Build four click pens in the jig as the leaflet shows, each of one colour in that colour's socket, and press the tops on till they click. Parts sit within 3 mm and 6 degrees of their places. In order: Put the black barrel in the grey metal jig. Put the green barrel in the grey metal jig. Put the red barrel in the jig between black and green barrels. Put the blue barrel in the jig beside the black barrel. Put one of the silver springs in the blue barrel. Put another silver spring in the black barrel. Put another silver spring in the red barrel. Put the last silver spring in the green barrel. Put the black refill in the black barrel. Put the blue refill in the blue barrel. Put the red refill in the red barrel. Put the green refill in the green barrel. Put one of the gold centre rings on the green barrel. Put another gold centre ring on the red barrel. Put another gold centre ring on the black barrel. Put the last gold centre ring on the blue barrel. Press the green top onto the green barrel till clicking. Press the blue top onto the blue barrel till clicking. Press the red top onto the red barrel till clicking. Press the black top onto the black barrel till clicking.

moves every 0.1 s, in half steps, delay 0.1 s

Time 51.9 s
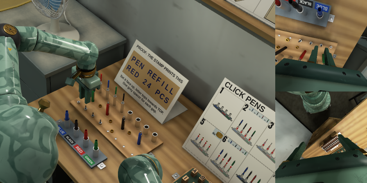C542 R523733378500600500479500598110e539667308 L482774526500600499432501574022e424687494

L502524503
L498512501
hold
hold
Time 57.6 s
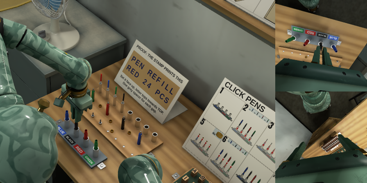C542 R523733378500600500479500598110e539667308 L477766494500600500432500574022e416673487

hold
hold
hold
L499488498
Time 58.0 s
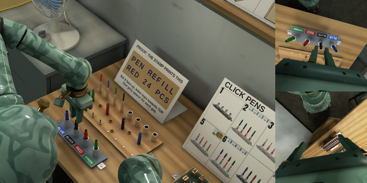C542 R523733378500600500479500598110e539667308 L477766494500600500432500574022e416673487

L501480502
L510480522
L522486543
L534504564
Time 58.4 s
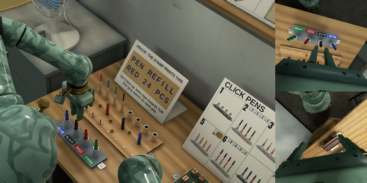C542 R523733377500600500479500598110e539667308 L478763496500600500432500574022e416672487

L542522578
L540538579
L534550571
L525554551
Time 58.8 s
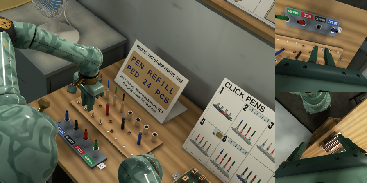C542 R523733378500600500479500598110e539667308 L486767511500600499432500574022e423682493

L515552529
L506538513
L502526503
L500512500
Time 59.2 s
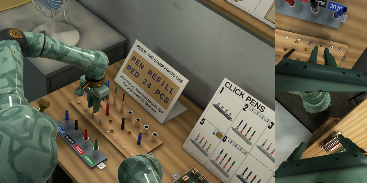C542 R523733378500600500479500598110e539667308 L490777519500600500432500574022e428692496

hold
hold
hold
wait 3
L499512498
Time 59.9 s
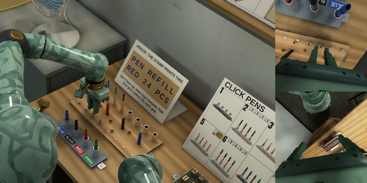C542 R523733378500600500479500598110e539667308 L490779519500600500432500574022e428693497

L499526498
L499526498
L500518500
hold
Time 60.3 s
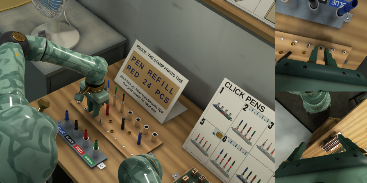C542 R523733378500600500479500598110e539667308 L490783519500600500432500574022e429695497

hold
L499498498
L499500498500500500478
hold
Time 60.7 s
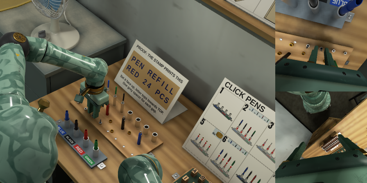C542 R523733378500600500479500598110e539667308 L490784519500600500432500574022e429696497

hold
hold
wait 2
L500482500
L499466498
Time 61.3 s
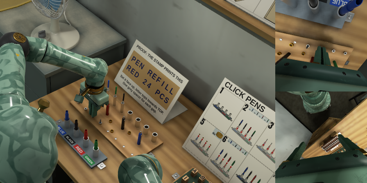C542 R523733378500600500479500598110e539667308 L490784519500600500432500574004e429696497

L498446489
L497434478e482466491
L497430456
L493434437
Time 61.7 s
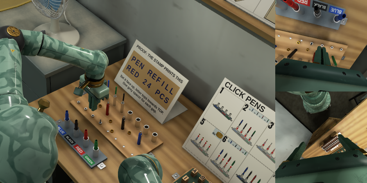C542 R523733378500600500479500598110e539667308 L490772515500600501432500574004e426690496

L493440422
L493446415
L492458411
L491470409
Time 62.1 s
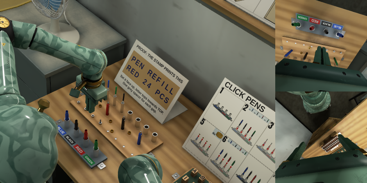C542 R523733378500600500479500598110e539667308 L488760499500600501432499574004e422679492

L493486422e490486492
L494500441
L497512468
L499518488
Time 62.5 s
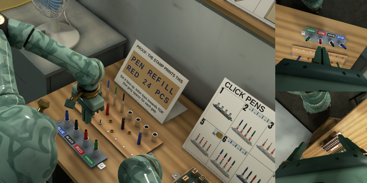C542 R523733377500600500479500598110e539667308 L487758484500600500432499574004e420675489

L501512497
hold
hold
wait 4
L498510501
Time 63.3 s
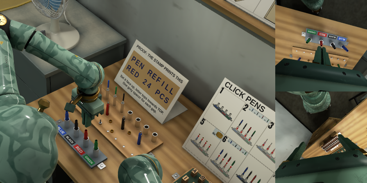C542 R523733378500600500479500598110e539667308 L487760483500600500432500574004e421676490

L497520499
L497518499
L497512499
L500508500
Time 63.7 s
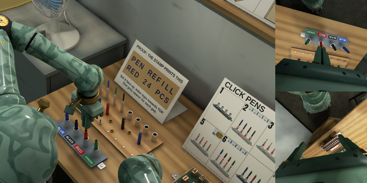C542 R523733378500600500479500598110e539667308 L486763483500600500432500574004e421677491

L500506500
L500510500
L499512498
L499508498
